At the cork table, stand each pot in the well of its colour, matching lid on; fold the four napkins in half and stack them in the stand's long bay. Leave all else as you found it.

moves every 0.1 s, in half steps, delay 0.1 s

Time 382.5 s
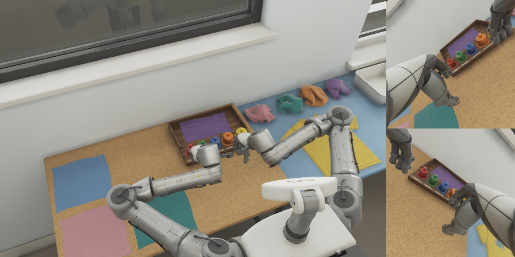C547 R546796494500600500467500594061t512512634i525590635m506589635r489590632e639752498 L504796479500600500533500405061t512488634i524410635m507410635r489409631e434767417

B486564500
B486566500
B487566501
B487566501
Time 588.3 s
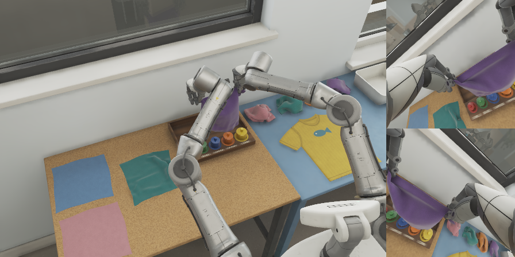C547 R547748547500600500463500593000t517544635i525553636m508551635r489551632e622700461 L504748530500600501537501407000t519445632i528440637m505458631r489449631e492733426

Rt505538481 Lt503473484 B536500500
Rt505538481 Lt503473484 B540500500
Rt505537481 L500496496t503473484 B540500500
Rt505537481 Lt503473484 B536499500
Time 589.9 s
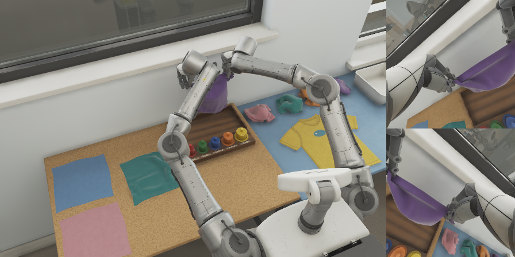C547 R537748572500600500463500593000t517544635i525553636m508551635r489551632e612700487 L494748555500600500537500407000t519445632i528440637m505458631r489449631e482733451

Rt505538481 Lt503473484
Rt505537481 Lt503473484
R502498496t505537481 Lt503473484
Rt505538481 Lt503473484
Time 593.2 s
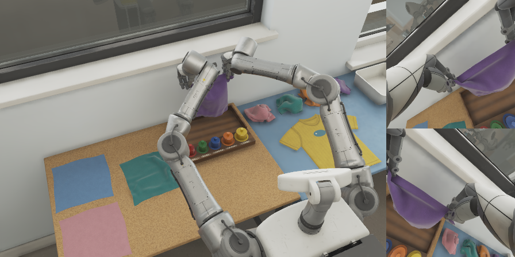C547 R537749572500600500463500593000t517544635i525553636m508551635r489551632e612700487 L494749555500600500535500406000t519445632i528440637m505458631r489449631e482733451

R502510496t505538481 L500508496500512500500t503473484
R502508496t505538481 L500508496500512498500t503473485
R502510496t505538481 L502510496500514500500t503474485
R502512496t505538481 L502512496500514500500t503474485
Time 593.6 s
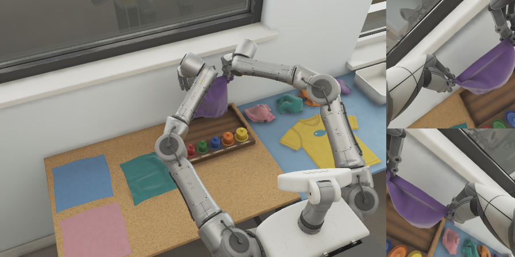C547 R537751572500600500463500593000t517544635i525553636m508551635r489551632e613700487 L494751555500600500527500404000t519445632i528440637m505458631r489449631e480735450

R502512496t505538481 L502512496500514500500t503474485
R502510496t505538481 L500510496500514500500t503474485
R502510496t505538481 L500510496500514500500t503474485
R502512496t505537481 L502510496500514500500t503474485
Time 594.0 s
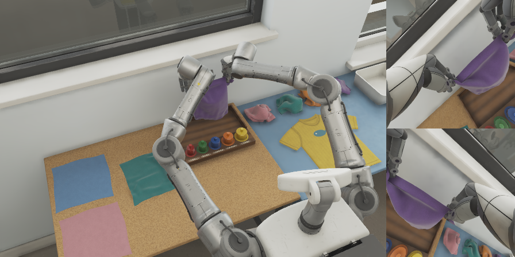C547 R537754572500600500463500593000t517544635i525553636m508551635r489551632e614700487 L494754554499600500517500401000t519445632i528440637m505458631r489449631e477737449

R504512496t505537481 L502510496500514500500t503474485
R504512496t505538481 L502510496500514500500t503474485
R502510496t505538481 L502510496500514500500t503474485
R502512496t505538481 L500510496500512500500t503474485
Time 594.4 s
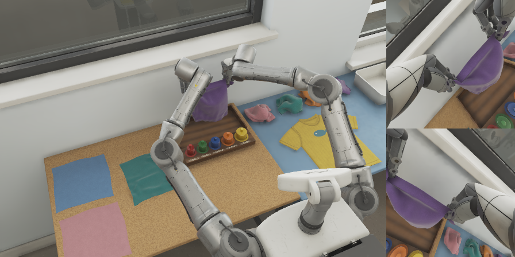C547 R537757571500600500463500593000t517544635i525553636m508551635r489551632e614701488 L494756554499600500506500400000t519445632i528440637m505458631r489449631e476740449

R502512496t505538481 L500512496500512498500t503474485
R502512496t505538481 L502512496500514498500t503474485
R502510496t505537481 L502510496500514500500t503474485
R504510496t505537481e492506502 L500510496500514500500t503474485
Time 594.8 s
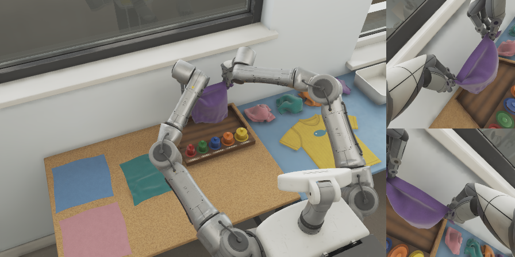C547 R537760571500600500463500593000t517544635i525553636m508551635r489551632e615701488 L494759554500600500496500400000t519445632i528440637m505458631r489449631e474742448

R504510496t505538481 L502510496500514500500t503474485
R504508494t505538481 L502510496500514500500t503474485
R504508492t505538481 L502510496500514500500t503474485
R504506492t505537481 L502510494500514500500t503474485
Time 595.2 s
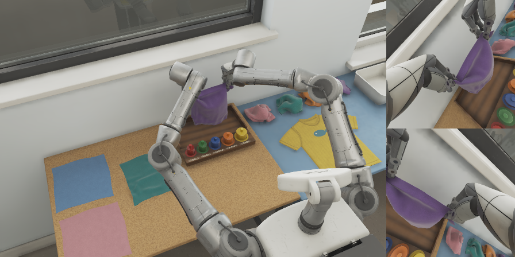C547 R538763571500600500463500593000t517544635i525553636m508551635r489551632e615701488 L494762554500600500486500401000t519445632i528440637m505458631r489449631e473743448

R504506492t505537481 L502508494500514500500t503474485
R506506490t505538481 L502506492500514500500t503474485
R506506490t505538481 L504506490500514500500t503474485
R506504488t505538481 L504504488500514500500t503474485
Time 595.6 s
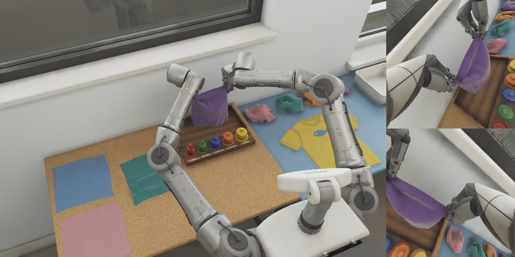C547 R538765569500600500463500593000t517544635i525553636m508551635r489551632e616700488 L494764553500600500475500403000t519445632i528440637m505458631r489449631e473745448

R506502488t505537481 L506504488500514500500t503474485
R506502488t505537481 L506502488500514500500t503474485
R508504486t505538481 L504502488500514500500t503474485
R508504486t505538481 L504502488500514500500t503474485
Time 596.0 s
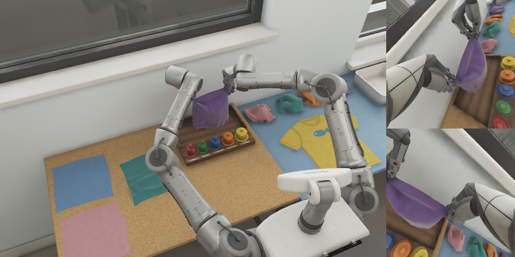C547 R539766567500600500463500593000t517544635i525553636m508551635r489551632e617698487 L495765551499600500465500406000t519445632i528440637m505458631r489449631e471746447

R508502486t505538481 L504502488500514500500t503474485
R508502486t505537481 L504504488500514500500t503474485
R506502488t505537481 L506504486500514500500t503474485
R506500488t505538481 L506504486498514500500t503474485
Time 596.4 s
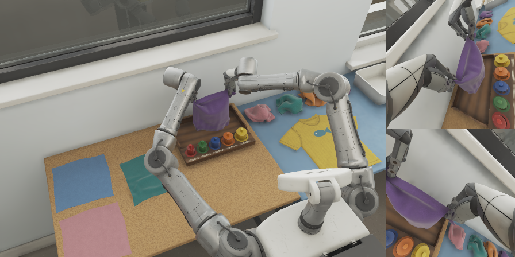C547 R540767565500600500463500593000t517544635i525553636m508551635r489551632e619697486 L496766549500600501456500410000t519445632i528440637m505458631r489449631e470747446

R508500486t505538481 L504502486498514500500t503474485e504494504
R508500486t505538481e512508508 L504500486500514500500t503474485
R508500486t505537481e514512512 L506500486500514500500t503474485
R508500486t505537481 L508502484500514500500t503474485
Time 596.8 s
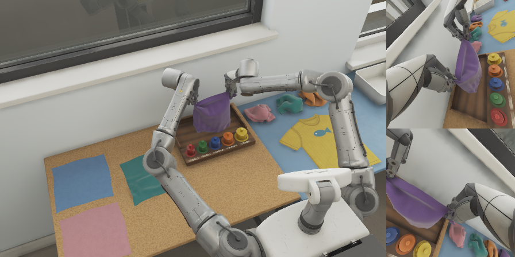C547 R541767562500600500463500593000t517544635i525553636m508551635r489551632e621696486 L496767547500600500447500415000t519445632i528440637m505458631r489449631e469747445

R508500486t505538481 L508502484500514500500t503474485
R506500486t505538481 L506500482500514500500t503474485
R506498486t505537481 L508498480500514500500t503474485
R508498486t505537481 L508498480498514500500t503474485
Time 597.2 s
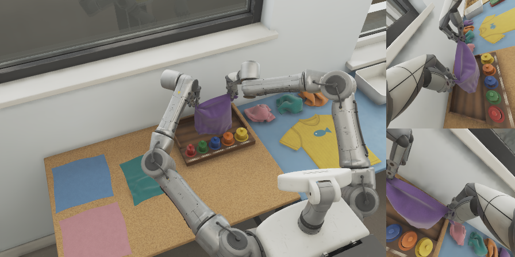C547 R542768560500600500463500593000t517544635i525553636m508551635r489551632e624695485 L498768544500600501438500421000t519445632i528439637m505458631r489449631e468748444

R508498486t505538481 L508500482498514500500t503474485
R508498486t505538481 L506500482500514500500t503474485
R506498488t505537481 L506500482500512500500t503474485
R506498490t505537481 L504498484498510500500t503474485
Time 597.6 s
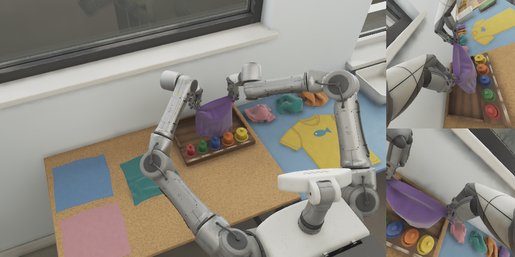C547 R543768557500600500463500593000t517544635i525553636m508551635r489551632e626693484 L499768540500600501430500428000t519445632i528439638m505458631r489449631e466749444

R506500490t505537481 L504498488498508500500t503474485
Rt505538481 L504500492500506500500t503474485
R504498496t505538481 L504500492500504500500t503474485
Rt505537481 Lt503474485
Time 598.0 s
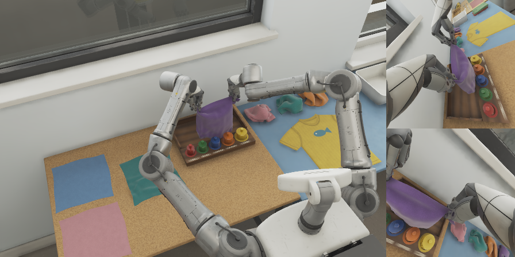C547 R544768555500600500463500593000t517544635i525553636m508551635r489551632e627693484 L500768538500600500426500432000t519445632i528439638m505458631r489449631e466750443

Rt505537481 Lt503474485
R502498498t505537481 L500498498t503474485
Rt505538481 Lt503474485
Rt505538481 Lt503474485
Rt505537481 Lt503474485
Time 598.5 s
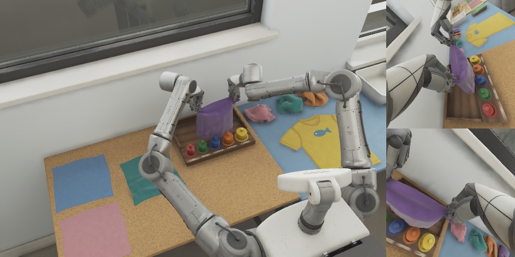C547 R544768555500600500463500593000t517544635i525553636m508551635r489551632e627693484 L500768538500600500426500433000t519445632i528439638m505458631r489449631e466750443

Rt505537481 Lt503474485
Rt505537481 Lt503474485
Rt505538481 Lt503474485
Rt505538481 Lt503474485
Rt505537481 Lt503474485
R500494500t505537481 L500494500t503474485
R500488504t505537481 L498488504500498502500t503474485
R498480508t505538481 L498480506500494502500t503474485
R496474510502498502500t505538481 L498474510500492500500t503474485
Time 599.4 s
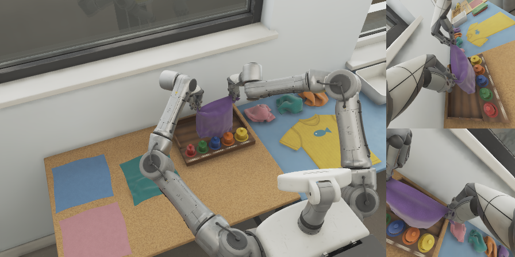C547 R544766556500600500463500593000t517544635i525553636m508551635r489551632e627693484 L500766539500600500427500432000t519445632i528439638m505458631r489449631e466749444

R496466510t505537481 L496466510500490500500t503474485
R498458508500500500500t505537481e486502500 L498458508500490500500t503474485
R500454502t505538481e488496496 L502456502500490502500t503474485
R502456494t505538481e494496494 L504456496500490502500t503474485
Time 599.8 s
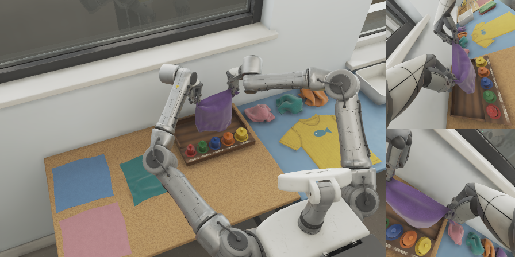C547 R542759558500600500463500593000t517544635i525553636m508551635r489551632e626693484 L499759541500600500432500427000t519445632i528439638m505458631r489449631e469744445

R504460492t505537481e498496496 L504460492500490500500t503474485
R504468492t505537481 L504468490500492500500t503474485
R504476494t505538481 L504478492500494500500t503474485
R504486494t505538481 L502486494t503474485
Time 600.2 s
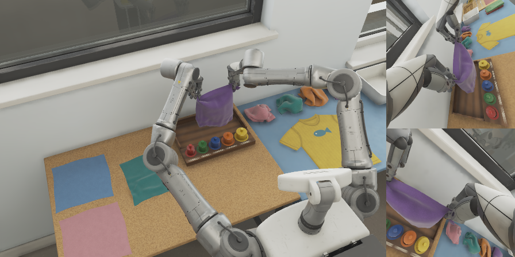C547 R543751557500600500463500593000t517544635i525553636m508551635r489551632e626690482 L500752540500600500437499423000t519445632i528439638m505458631r489449631e470739445

Rt505537481 Lt503474485
R502496498t505537481 L502496498t503474485
Rt505537481 Lt503474485
Rt505538481 Lt503474485
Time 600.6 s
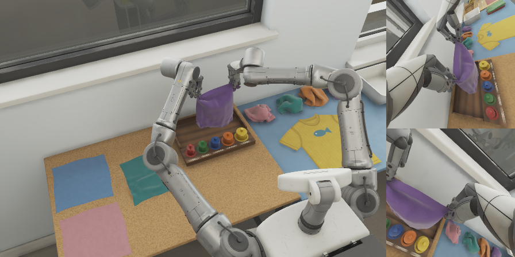C547 R543750557500600500463500593000t517544635i525553636m508551635r489551632e627690481 L500750540500600499437499422000t519445632i528439638m505458631r489449631e470738445

Rt505538481 Lt503474485
Rt505537481 Lt503474485
Rt505537481 Lt503474485
Rt505537481 Lt503474485
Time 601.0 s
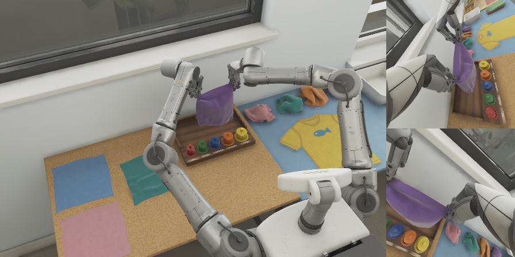C547 R543750557500600500463500593000t517544635i525553636m508551635r489551632e627690481 L500750540500600499437499422000t519445632i528439638m505458631r489449631e471738445

Rt505538481 Lt503474485
Rt505538481 Lt503474485 B498500500
Rt505537481 Lt503474485 B489500500
Rt505537481 Lt503474485 B474500500
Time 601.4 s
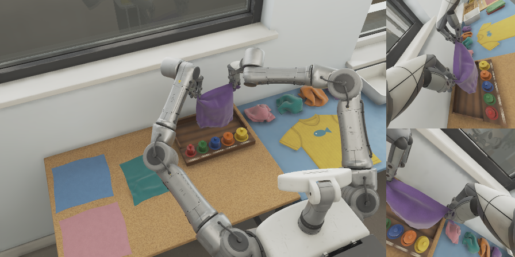C547 R543751557500600500463500593000t517544635i525553636m508551635r489551632e627690481 L500751540500600499437499422000t519445632i528439638m505458631r489449631e471738445

Rt505537481 Lt503474485 B460500499
Rt505538481 Lt503474485 B450500499
Rt505538481 Lt503474485 B446500499
Rt505538481 Lt503474485 B448500500
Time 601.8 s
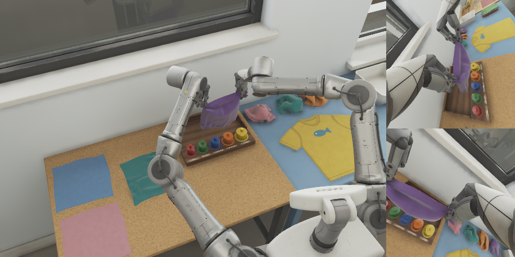C547 R551750539500600500463500593000t517544635i525553636m508551635r489551632e633689466 L508750522500600500437500422000t519445632i528439638m505458631r489449631e476738430

R498506506t505537481 Lt503474485 B457501500
Rt505537481 L496506506t503474485 B469501500
Rt505538481 Lt503474485 B485500500
Rt505538481 Lt503474485
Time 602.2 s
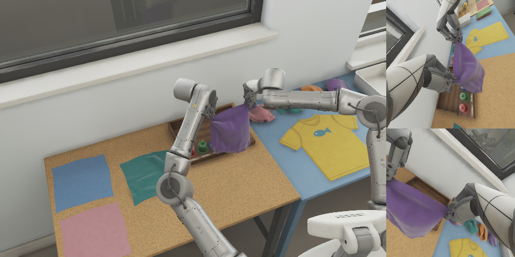C547 R556750523500600500463500593000t517544635i525553636m508551635r489551632e639690449 L513750506500600500437500422000t519445632i528439638m505458631r489449631e484738413

Rt505538481 Lt503474485
Rt505537480 Lt503474485
Rt505537480 Lt503474485
Rt505537481 Lt503474485
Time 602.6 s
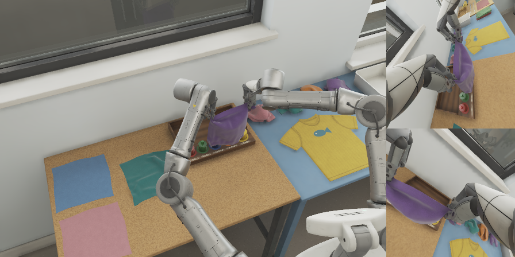C547 R556751525500600500463500593000t517544635i525553635m508551635r489551632e640690448 L513751508500600499437499422000t519445632i528439638m505458631r489449631e484738412

Rt505538481 Lt503474485
Rt505538481 Lt503474485
Rt505538481 Lt503474485
Rt505538481 Lt503474485
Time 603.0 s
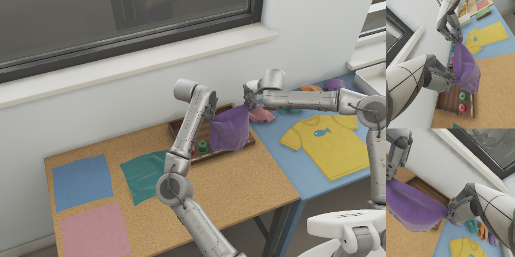C547 R556750524500600500463500593000t517544635i525553635m508551635r489551632e640690448 L513750507500600499437499422000t519445632i528439638m505458631r489449631e484738412

Rt505538481 Lt503474485
Rt505538481 Lt503474485
Rt505538481 Lt503474485
Rt505538481 Lt503474485
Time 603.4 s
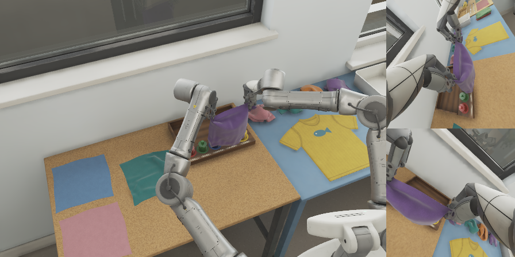C547 R556750524500600500463500593000t517544635i525553636m508551635r489551632e640690448 L513750507500600499437499422000t519445632i528439638m505458631r489449631e484738412

Rt505538481 Lt503474485
Rt505537481 Lt503474485
Rt505537481 Lt503474485
Rt505538481 Lt503474485
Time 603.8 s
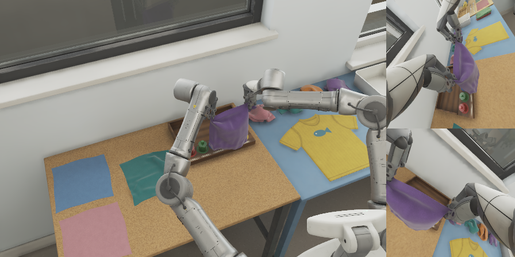C547 R556750524500600500463500593000t517544635i525553635m508551635r489551632e640690448 L513750507500600499437499422000t519445632i528439638m505458631r489449631e484738412

Rt505538481 Lt503474485
Rt505538481 Lt503474485
Rt505537481 Lt503474485
Rt505537481 Lt503474485
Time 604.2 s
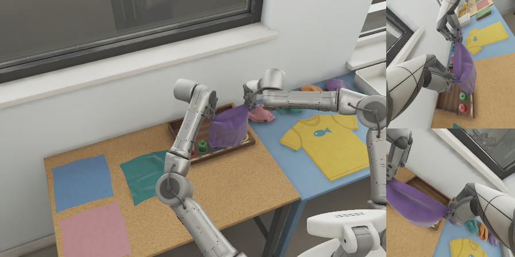C547 R556750524500600500463500593000t517544635i525553636m508551635r489551632e640690448 L513750507500600499437499422000t519445632i528439638m505458631r489449631e484738412

Rt505538481 Lt503474485
Rt505538481 Lt503474485
Rt505538481 Lt503474485
Rt505537481 Lt503474485
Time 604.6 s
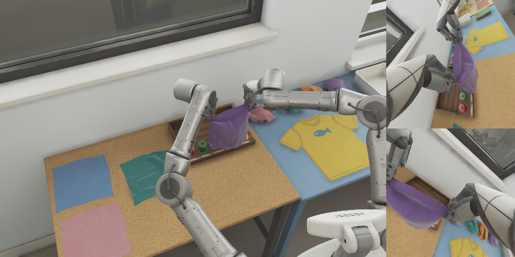C547 R556750524500600500463500593000t517544635i525553636m508551635r489551632e640690448 L513750507500600499437499422000t519445632i528439638m505458631r489449631e484738412

Rt505537481 Lt503474485
Rt505538481 Lt503474485
Rt505538481 Lt503474485
Rt505538481 Lt503474485
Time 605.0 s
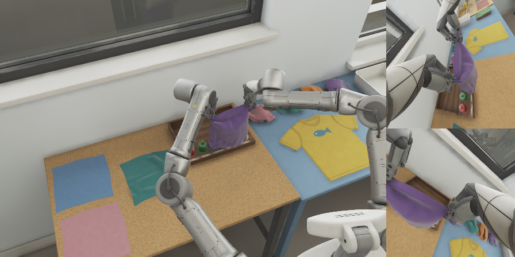C547 R556750524500600500463500593000t517544635i525553636m508551635r489551632e640690448 L513750507500600499437499422000t519445632i528439638m505458631r489449631e484738412

Rt505537481 Lt503474485
Rt505537481 Lt503474485
Rt505538481 Lt503474485
Rt505538481 Lt503474485
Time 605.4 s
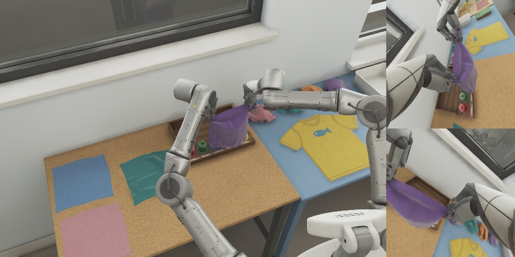C547 R556750524500600500463500593000t517544635i525553635m508551635r489551632e640690448 L513750507500600499437499422000t519445632i528439638m505458631r489449631e484738412

Rt505538481 Lt503474485
Rt505537481 Lt503474485
Rt505537481 Lt503474485
Rt505538481 Lt503474485
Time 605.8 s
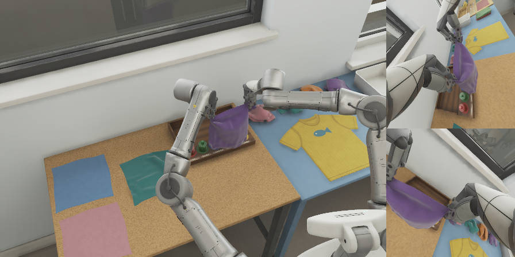C547 R556750524500600500463500593000t517544635i525553635m508551635r489551632e640690448 L513750507500600499437499422000t519445632i528439638m505458631r489449631e484738412

Rt505538481 Lt503474485
Rt505538481 Lt503474485
Rt505537481 Lt503474485
Rt505537481 Lt503474485
R502500498t505538481 L502500498t503474485
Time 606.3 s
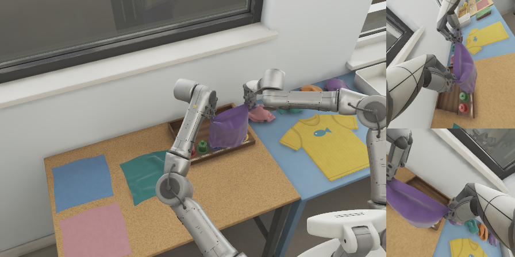C547 R556750524500600500463500593000t517544635i525553636m508551635r489551632e640690448 L513750507500600499437499422000t519445632i528439638m505458631r489449631e484738412

R502504498t505538481 L502504498t503474485
R502510500t505538481 L500510498t503474485
R500516500t505537481 L500516500t503474485
R500524502t505537481 L500524500t503474485
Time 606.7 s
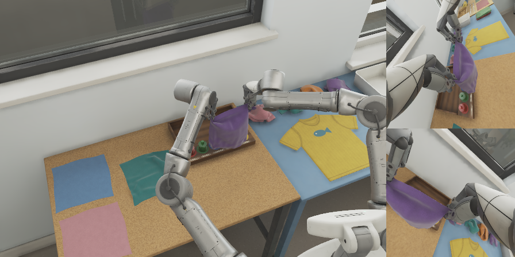C547 R556752524500600500463500593000t517544635i525553636m508551635r489551632e640690449 L513752507500600499437499422000t519445632i528439638m505458631r489449631e483739412

R500532502t505538481 L500532500t503474485
R500538502t505538481 L498538502500498500500t503474485
R498540504t505538481 L498540504t503474485
R498542504t505537481e484518512 L500542502t503474485
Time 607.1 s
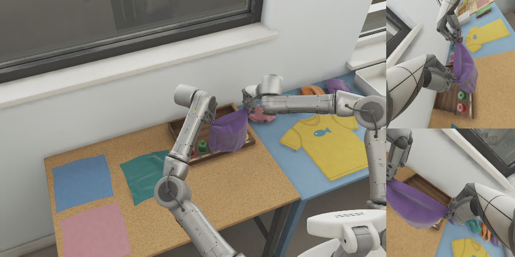C547 R556759525500600500463500593000t517544635i525553636m508551635r489551632e639692450 L513758508500600499438499422000t519445632i528439638m505458631r489449631e482744412

R500542502t505537481e484516510 L500542500502500500500t503474485
R502540498t505538481 L500542496t503474485
R504540492t505538481 L504540492t503474485
R506538488t505538481e506522518 L506538488t503474485
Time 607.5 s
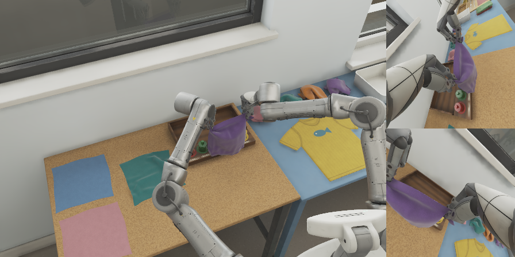C547 R556768526500600500463500593000t517544635i525553636m508551635r489551632e638695452 L513768509500600500438500422000t519445632i528439638m505458631r489449631e479750411

R510532480t505537481e516522520 L509532478t503474485
R513524472t505537481 L513524470t503474485
R517518464t505538481 L515518464t503474485
R517516460t505538481 L515514460t503474485
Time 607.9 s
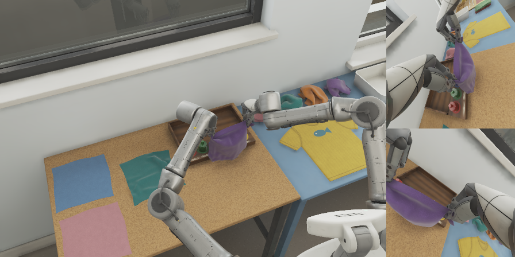C547 R557776522500600500463500593000t517544635i525553636m508551635r489551632e641697454 L514776505500600500438500422000t519445632i528439638m505458631r489449631e475756407

R515516458t505538481e524508507 L515516460t503474485
R517518462t505537481e528516513 L515518462t503474485
R517522464t505537481e522512511 L517522464t503474485e481514478
R515522464t505538481 L515522464t503474485
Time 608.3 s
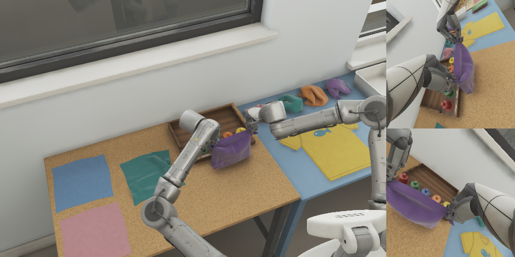C547 R560780514500600501463499593000t517544635i525553636m508551635r489551632e647697454 L517779497500600501438500422000t519445632i528439638m505458631r489449631e470760402

R515522464t505538481 L515522464t503474485
R517522464t505538481 L515524464t503474485
R517524464t505537481 L515524464t503474485
R515524464t505537481 L515522464t503474485
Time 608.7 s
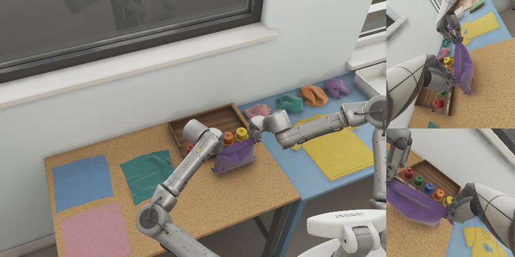C547 R563785506500600501463499593000t517544635i525553636m508551635r489551632e652697455 L521785489500600501438500422000t519445632i528439638m505458631r489449631e465763397

R515524466t505538481 L515524464t503474485
R515526466t505538481e504506504 L513526466t503474485
R515528466t505538481 L513526468t503474485
R513526468t505537481 L513528468t503474485
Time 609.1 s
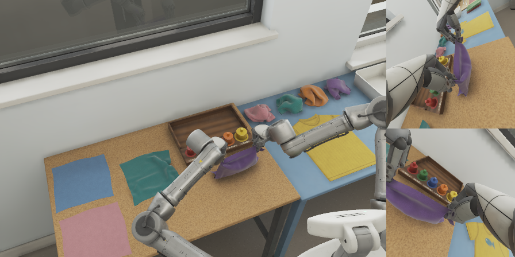C547 R566790499500600500463499593000t517544635i525553636m508551635r489551632e654698456 L524790482500600501438500422000t519445632i528439638m505458631r489449631e462767392

R513528468t505537481 L513528468t503474485
R513528468t505538481 L513528466t503474485
R515528468t505538481 L513526466t503474485
R515526466t505538481 L513526468t503474485
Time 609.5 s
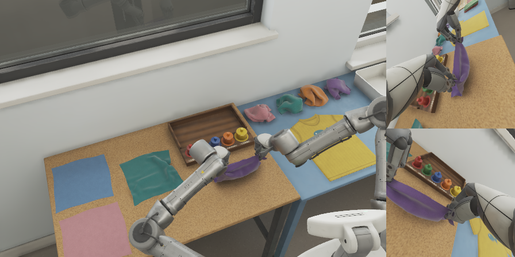C547 R569797492500600500463500593000t517544635i525553636m508551635r489551632e656701457 L526797475500600500438500422000t519445632i528439638m505458631r489449631e460771388

R515528466t505537481 L513528468t503474485
R513530468t505537481e496514508 L513530468t503474485
R513530470t505538481 L513530470t503474485
R513530470t505538481 L513530468t503474485
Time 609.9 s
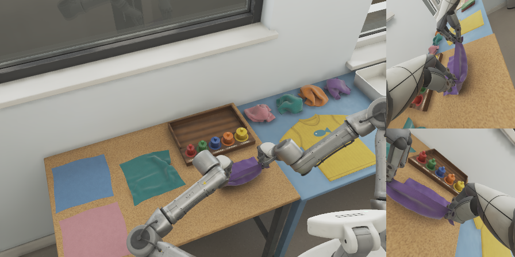C547 R572803485500600500463500593000t517544635i525553636m508551635r489551632e658704459 L529803468500600501438500422000t519445632i528439638m505458631r489449631e458776384

R513530470t505538481 L513530470t503474485
R513530470t505537481 L513530470t503474485
R513532470t505537481 L513530470t503474485
R513532470t505538481 L513532470t503474485
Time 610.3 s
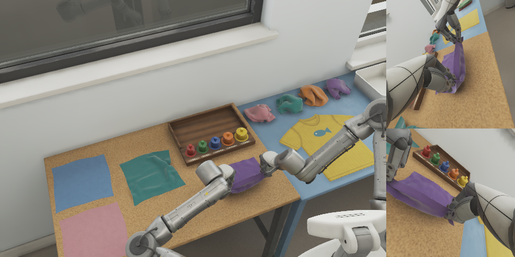C547 R574810479500600500463500593000t517544635i525553636m508551635r489551632e658708462 L532810462500600500438500422000t519445632i528439638m505458631r489449631e457780380

R511532472t505538481 L511532472t503474485
R511532474t505538481e488522512 L511532472t503474485
R511532476t505537481 L511532474t503474485
R509530478t505537481 L509530478t503474485
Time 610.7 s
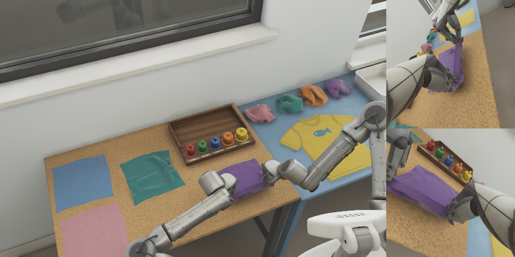C547 R577817473500600500463500593000t517544635i525553636m508551635r489551632e657713464 L534817456500600500438500422000t519445632i528439638m505458631r489449631e456786376

R510526480t505538481 L508524482t503474485
R508518484t505538481 L506518486t503474485
R506512490t505538481 L506514488t503474485
R504506494t505537481 L504508492t503474485
